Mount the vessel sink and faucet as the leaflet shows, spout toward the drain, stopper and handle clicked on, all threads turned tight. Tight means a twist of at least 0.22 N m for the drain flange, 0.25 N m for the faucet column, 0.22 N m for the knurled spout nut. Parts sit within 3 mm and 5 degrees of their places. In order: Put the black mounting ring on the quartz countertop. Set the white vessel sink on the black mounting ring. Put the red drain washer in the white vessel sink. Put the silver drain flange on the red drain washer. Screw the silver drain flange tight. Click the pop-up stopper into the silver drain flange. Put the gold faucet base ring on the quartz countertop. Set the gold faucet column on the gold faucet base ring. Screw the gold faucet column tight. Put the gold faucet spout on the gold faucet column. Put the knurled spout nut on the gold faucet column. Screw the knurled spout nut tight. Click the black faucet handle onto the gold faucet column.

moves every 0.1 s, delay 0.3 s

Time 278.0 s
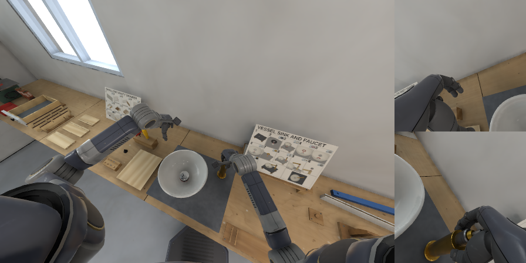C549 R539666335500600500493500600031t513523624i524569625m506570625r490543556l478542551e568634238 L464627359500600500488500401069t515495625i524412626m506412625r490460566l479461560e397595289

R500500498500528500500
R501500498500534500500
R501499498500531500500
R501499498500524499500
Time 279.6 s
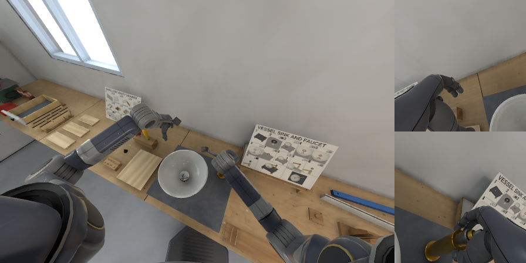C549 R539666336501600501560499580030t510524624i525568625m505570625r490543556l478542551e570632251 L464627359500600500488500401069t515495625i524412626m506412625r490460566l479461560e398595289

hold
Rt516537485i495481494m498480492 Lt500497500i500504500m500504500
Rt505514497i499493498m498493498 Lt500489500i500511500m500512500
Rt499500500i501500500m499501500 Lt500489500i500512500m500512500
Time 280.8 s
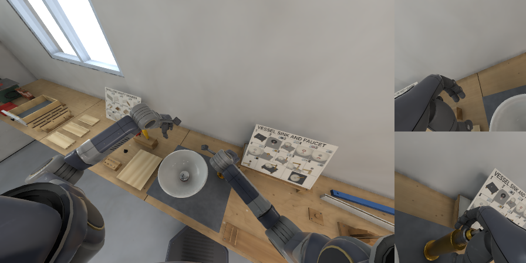C549 R540665336501600500565499576049t511515624i526578625m507580626r490542558l478540553e570631254 L464627359500600500488500401042t515482625i524426626m506425625r490460566l479461560e398595289

Rt501501500r500500502l500500502 Li500499500l501501501
Rr500500502l500500502 Lr501500500
Rr500500502
Ri499500500
hold
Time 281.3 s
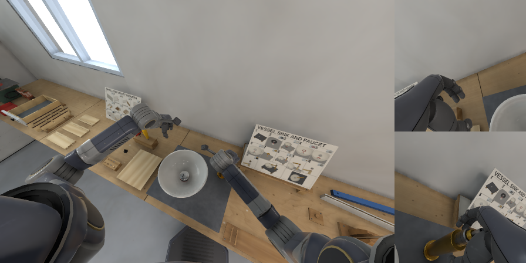C549 R540665336501600500565499576054t515512624i524581625m506581625r490541565l478539559e570631254 L464627359500600500488500401040t515480625i524426625m506426625r490460566l479461560e398595289

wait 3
R500496499
R500491499
R501484499
R501478499
R501472498
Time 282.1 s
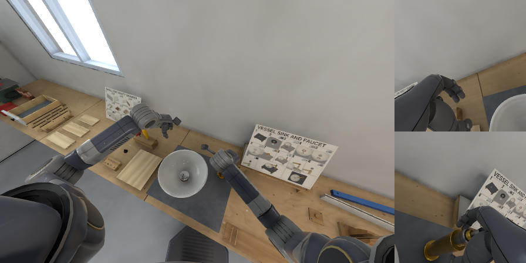C549 R540664336501600500565499576054t515512624i523581625m506581625r490541566l478539560e570631254 L464627359500600500488500401040t515480625i524426625m506426625r491460566l479461560e398595289

R501469498
R502474498500498500500e506494513
R505482496500495500500e507497504
R509494494500490500500
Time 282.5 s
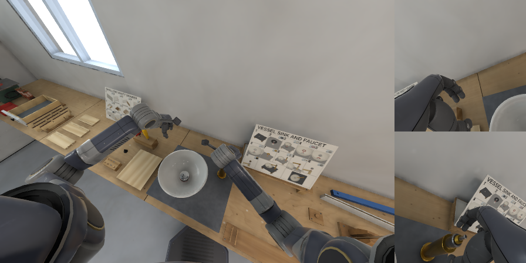C549 R540654335500600500565499576054t515512624i523581625m506581625r490541566l478539560e571630258 L464627359500600500488500401040t515480625i524426625m506426625r491460566l479461560e398595289

R511506491499486500500
R513514490500484500500
R514518489500482500500
R514519489500482501500
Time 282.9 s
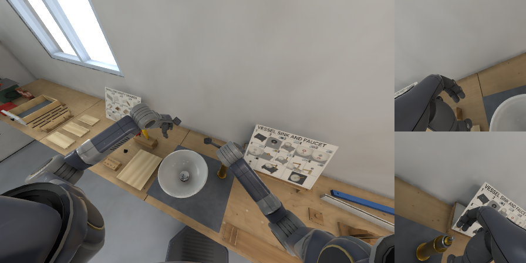C549 R542648334501600500556500583054t515512624i523581625m506581625r490541566l478539560e573629258 L464627359500600500488500401040t515480625i524426625m506426625r491460566l479461560e398595289

R514519489500482501500
R514519490501481500500
R514519491501481499500
R515520490501482499500
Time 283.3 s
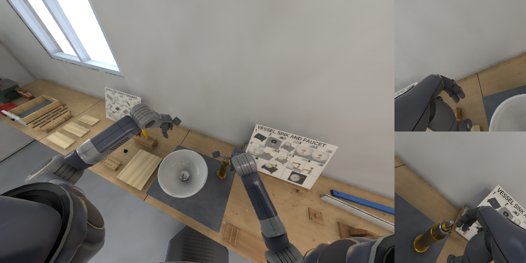C549 R548656330500600499532501595054t515512624i523581625m506581625r490541566l478539560e565634238 L464626359500600500488500401040t515480625i524426625m506426625r491460566l479461560e397595289

R516520489501482499500
R516520489500481499500
R516520489500481500500
R516520489500481500500
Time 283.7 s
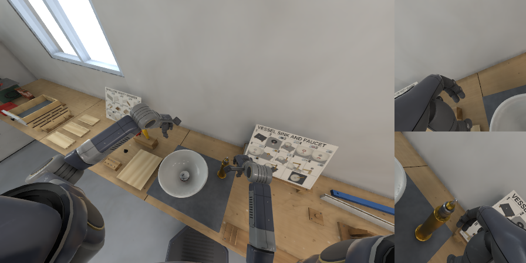C549 R555665326500600500505500600054t515512624i523581625m506581625r490541566l478539560e542633226 L464627359500600500488500401040t515480625i524426625m506426625r491460566l479461560e398595290

R515519489500481499500
R515519489500481499500
R515520489500481500500
R515520490500482500500
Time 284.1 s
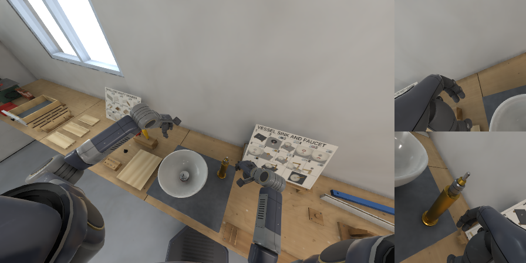C549 R561674322500600500476500597054t515512624i523581625m506581625r490541566l478539560e540633226 L464627359500600500488500401040t515480625i524426625m506426625r491460566l479461560e398595290

R515519490500482500500
R514517490500483500500
R512515491500486500500
R508510494500490500500
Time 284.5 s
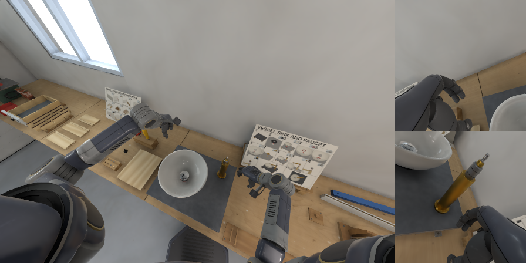C549 R567683317500600500450500587054t515512624i523581625m506581625r490541566l478539560e545634229 L464627359500600500488500401040t515480625i524426625m506426625r491460566l479461560e398595289

R504506496500494500500
R502503497
hold
hold
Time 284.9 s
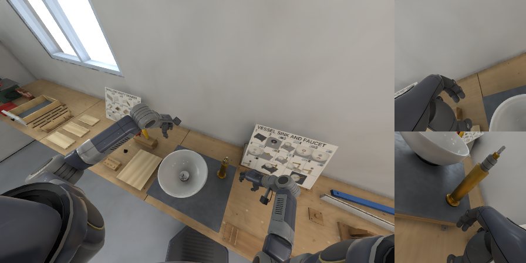C549 R571689315500600500435500576054t515512624i523581625m506581625r490541566l478539560e551635232 L464627359500600500488500401040t515480625i524426625m506426625r491460566l479461560e397595289

hold
B498498499
B493491494
B486481488
B478472483
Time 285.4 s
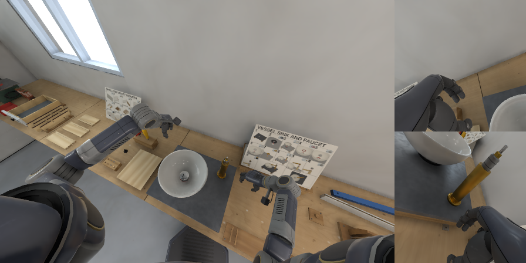C549 R572690314500600500434500575054t515512624i523581625m506581625r490541566l478539560e552635232 L464627359500600500488500401040t515480625i524426625m506426625r491460566l479461560e398595289

B471464478
R504499496 B465458473
B462454470
B461452469
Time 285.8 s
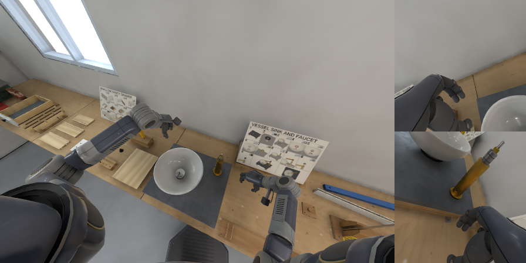C549 R573689313501600500434501575054t515512624i523581625m506581625r490541566l478539560e554635230 L465627358500600499488499401040t515480625i524426625m506426625r491460566l479461560e400595287

B461452470
B462454471
B465458473
B470463476
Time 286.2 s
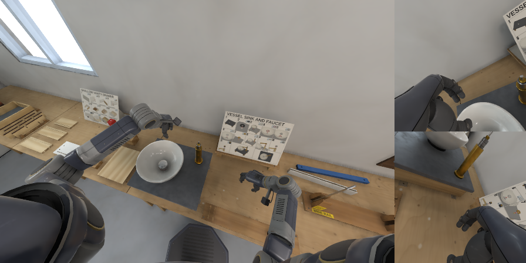C549 R571689314500600500434500575054t515512624i523581625m506581625r490541566l478539560e551635232 L464626359500600500487500401040t515480625i524426625m506426625r491460566l479461560e397595290

B476470481
B483479487
B491489493
B498495497
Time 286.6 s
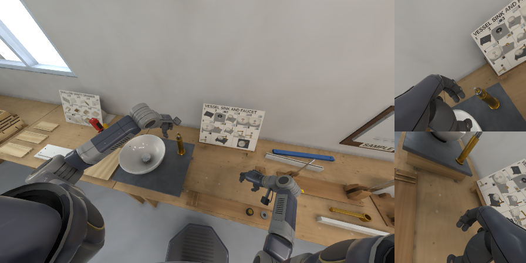C549 R571690315500600500434500575054t515512624i523581625m506581625r490541566l478539560e553635230 L464626359499600500488500401040t515480625i524426625m506426625r491460566l479461560e399595289

B500494496
B500486493
B499477489
B499469485
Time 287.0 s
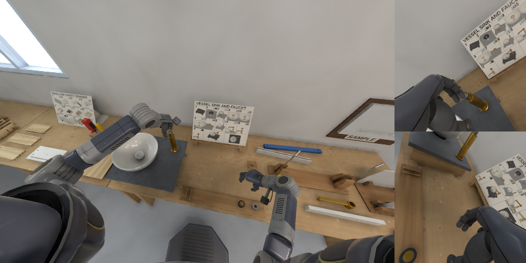C549 R571689315500600501434499575054t515512624i523581625m506581625r490541566l478539560e551635234 L463626360499600500488500401040t515480625i524426625m506426625r491460566l479461560e396595291

B498462481
B497455477
B497450475
B497446472
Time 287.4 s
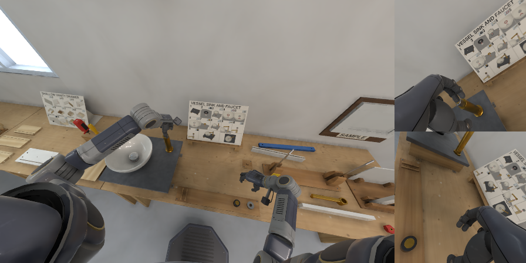C549 R573689314501600500434500575054t515512624i523581625m506581625r490541566l478539560e554635231 L466627358500600500487500401040t515480625i524426625m506426625r491460566l479461560e400595289

B497442470
B496438468
B496435468
B496434467
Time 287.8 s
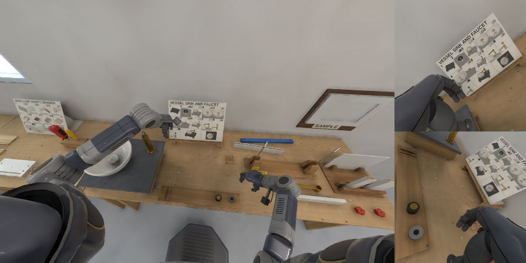C549 R572689314500600500434500575054t515512624i523581625m506581625r490541566l478539560e555635231 L464626359500600500488500401040t515480625i524426625m506426625r491460566l479461560e402595290

B496433466
B496434466
B496435467
B496438468
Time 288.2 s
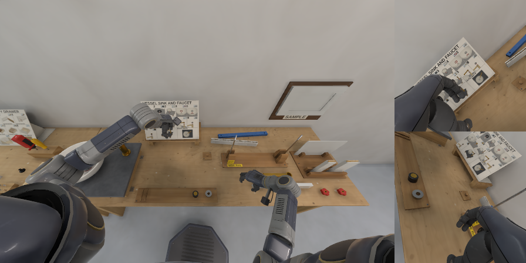C549 R572689314500600500434500575054t515512624i523581625m506581625r490541566l478539560e552635232 L464627359500600500488500401040t515480625i524426625m506426625r491460566l479461560e398595289

B496441470
B497446472
B497450475
B498456478
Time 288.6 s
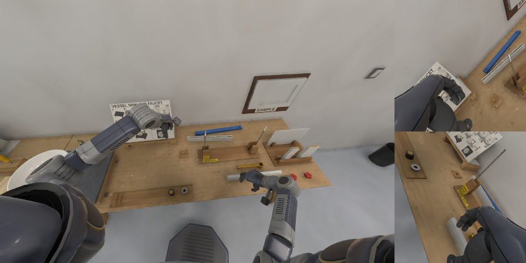C549 R571689314500600500434500575054t515512624i523581625m506581625r490541566l478539560e551635232 L464627359500600500488500401040t515480625i524426625m506426625r491460566l479461560e397595289

B498463481
B498470484
B499477488
B500485492
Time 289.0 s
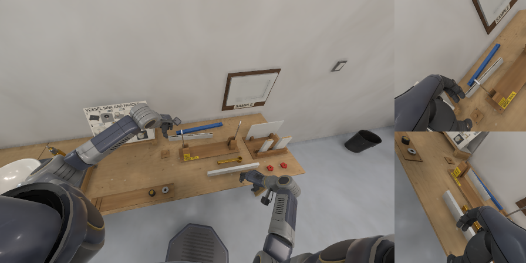C549 R571690314500600500434500575054t515512624i523581625m506581625r490541566l478539560e551635232 L464626359499600500488500401040t515480625i524426625m506426625r491460566l479461560e396595290

B500493497
B502495497
B509488492
B517478485
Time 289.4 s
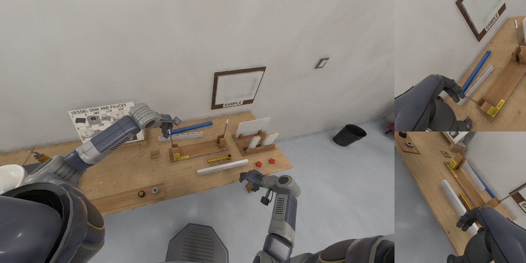C549 R571690314500600500434500575054t515512624i523581625m506581625r490541566l478539560e551635232 L464626359499600500488500401040t515480625i524426625m506426625r491460566l479461560e397595290

B524467479
B529459474
B533453470
B535450468
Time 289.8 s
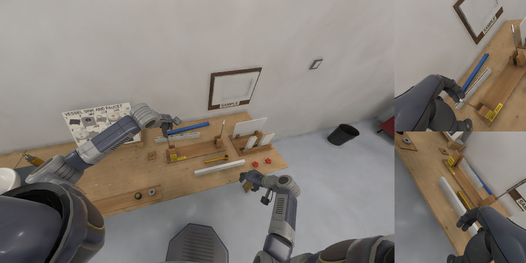C549 R573689315501600501434500575054t515512624i523581625m506581625r490541566l478539560e556635234 L465627360501600500488500401040t515480625i524426625m506426625r491460566l479461560e401595291

B535449467
B534452469
B531457472
B526464476
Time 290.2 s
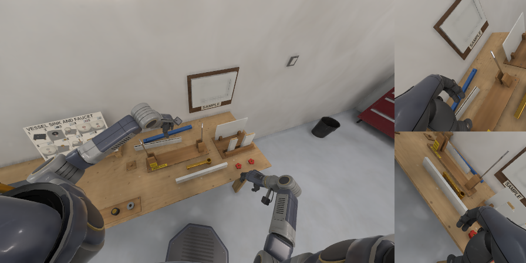C549 R572690314500600500434500575054t515512624i523581625m506581625r490541566l478539560e555635233 L465627359500600500487500401040t515480625i524426625m506426625r491460566l479461560e402595293

B520472481
B513482487
B506492494
hold
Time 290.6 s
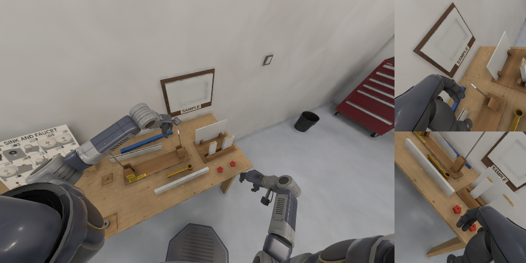C549 R571690314500600500434500575054t515512624i523581625m506581625r490541566l478539560e550635231 L464627358499600500488500401040t515480625i524426625m506426625r491460566l479461560e396595288

hold
hold
hold
hold
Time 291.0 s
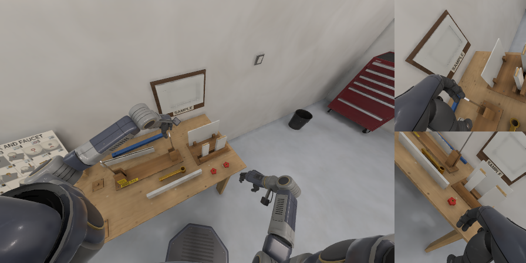C549 R571690314500600500434500575054t515512624i523581625m506581625r490541566l478539560e550635231 L463626358499600500488500401040t515480625i524426625m506426625r491460566l479461560e396595288

hold
hold
hold
hold
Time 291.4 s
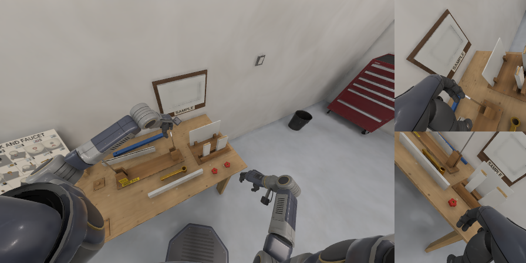C549 R572689314500600500434500575054t515512624i523581625m506581625r490541566l478539560e553635232 L464627359500600500488500401040t515480625i524426625m506426625r491460566l479461560e398595290

L499505498500499500500
L500512497500497500500
L500522495500495500500
L500532493500493500500
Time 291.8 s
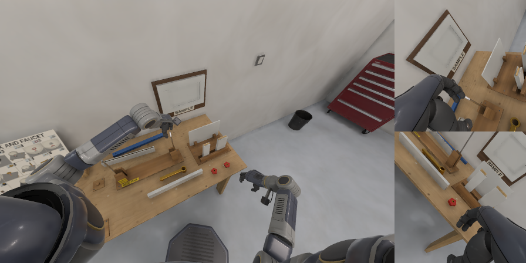C549 R572689314500600500434500575054t515512624i523581625m506581625r490541566l478539560e552635232 L464626359500600500488500401040t515480625i524426625m506426625r491460566l479461560e398595289

L498541492500491500500e507521485
L497546491500490500500e508522483
L498548490501490500500e510523482
L498549490501490500500e512523482
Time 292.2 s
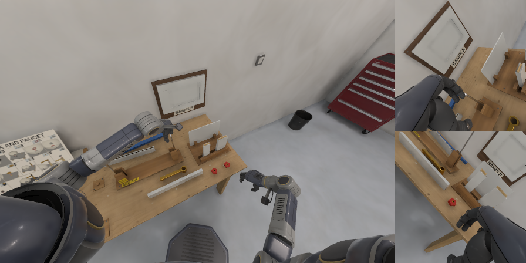C549 R572689314500600500434500575054t515512624i523581625m506581625r490541566l478539560e552635232 L464636357500600499495499400040t515480625i524426625m506426625r491460566l479461560e399601286

L498549491500490500500e514522483
L498548491500489500500e515520484
L498548490500489500500e516519485
L498548490500490500500e517518486
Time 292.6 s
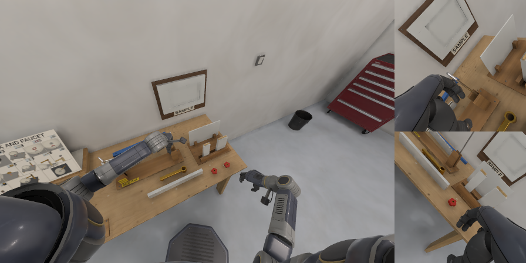C549 R572689314500600500434500575054t515512624i523581625m506581625r490541566l478539560e552635232 L463658354500600500510500401040t515480625i524426625m506426625r491460566l479461560e403611278

L498548490500490500500e518516488
L498547491501490500500e519515490
L498543492501491500500e519513493
L498536492500492501500e517510496
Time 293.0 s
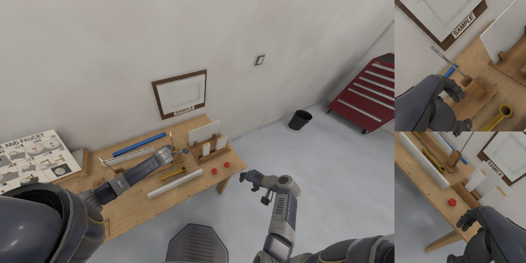C549 R572689314500600500434500575054t515512624i523581625m506581625r490541566l478539560e552635232 L462679350500600499526499403040t515480625i524426625m506426625r491460566l479461560e410620271

L498525494500494501500
L500515496500497500500
L500506498
L500501499500499500500
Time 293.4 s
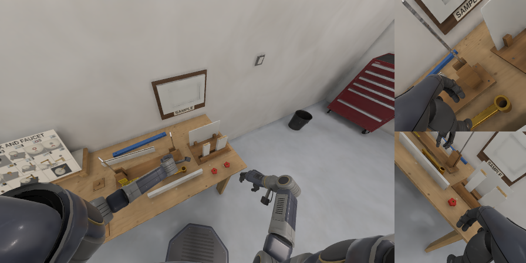C549 R572689314500600500434500575054t515512624i523581625m506581625r490541566l478539560e552635232 L461699347500600500539500408040t515480625i524426625m506426625r491460566l479461560e418625267

hold
hold
L499499499
hold
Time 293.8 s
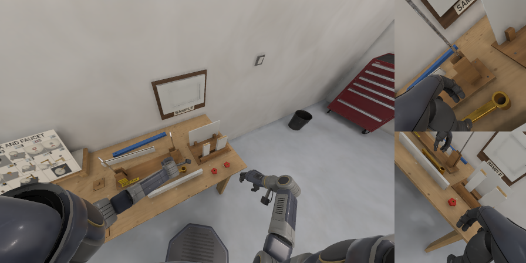C549 R572689314500600500434500575054t515512624i523581625m506581625r490541566l478539560e552635232 L461703346500600500542500409040t515480625i524426625m506426625r491460566l479461560e420626267

L500502499
L500508499
L500516500
L500525501
L500529500501501500500
L500528499
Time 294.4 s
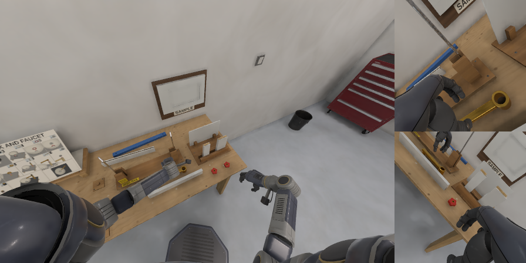C549 R572689314500600500434500575054t515512624i523581625m506581625r490541566l478539560e552635232 L461704346500600500542500409040t515480625i524426625m506426625r491460566l479461560e421627267

L500523500e508500510
L500517500e507499511
L499511500
L500506499
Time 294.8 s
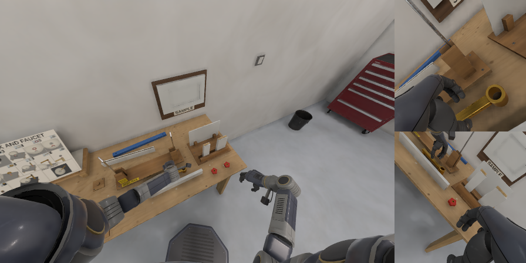C549 R572689314500600500434500575054t515512624i523581625m506581625r490541566l478539560e552635232 L460717346500600500542500409040t515480625i524426625m506426625r491460566l479461560e426628269

L500503499
hold
hold
hold
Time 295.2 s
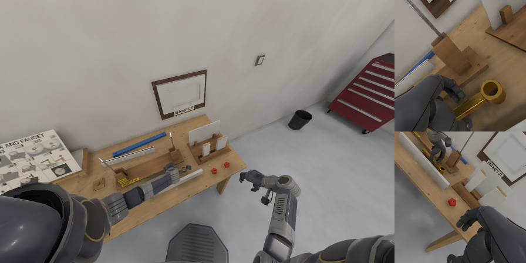C549 R572690314500600500434500575054t515512624i523581625m506581625r490541566l478539560e552635232 L461722347500600500542500409040t515480625i524426625m506426625r491460566l479461560e428628272

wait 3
L501499499
hold
L500499499
hold
Lt500495500i500504500m500504500
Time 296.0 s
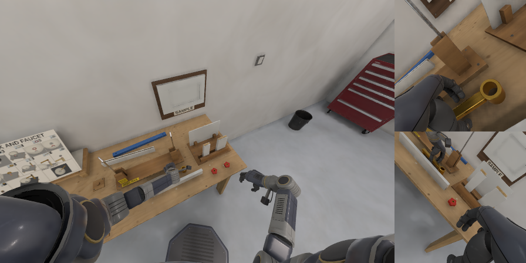C549 R572689314500600500434500575054t515512624i523581625m506581625r490541566l478539560e552635232 L461723347500600500542500409040t515480625i524426625m506426625r491460566l479461560e428628273

Li500505500m500505500
Lt500495500i500505500m500505500
Lt500495500i500505500m500505500
Lt500495500i500505500m500505500
Lt499495500i500505500m500505500
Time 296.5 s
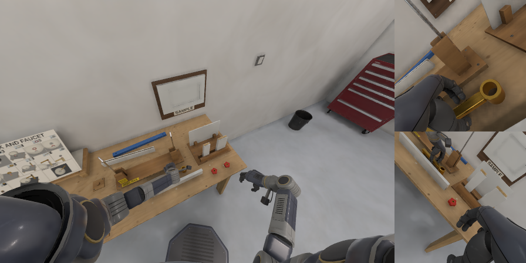C549 R572689314500600500434500575054t515512624i523581625m506581625r490541566l478539560e552635232 L461723347500600500542500409032t515476625i524430625m506430625r491460566l479461560e428628273

Lt499495500i500505500m500505500
Lt499500500i500505500m500505500
Lt500498500i500501500m500501500
Lt501487496i499505498m500504498r499500499l500499498
